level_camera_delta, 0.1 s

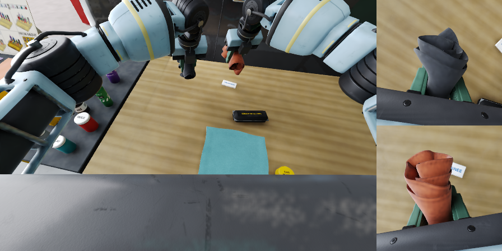R 187 329 536, -4 94 34, 99 -1 13, 31. L -2 328 474, -4 95 30, 99 0 12, 30. Base. Head 0 58. Camera 518, 0 85 53, 100 0 0

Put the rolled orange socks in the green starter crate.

R500500500500500500499 L500500500500500500499 B500492497
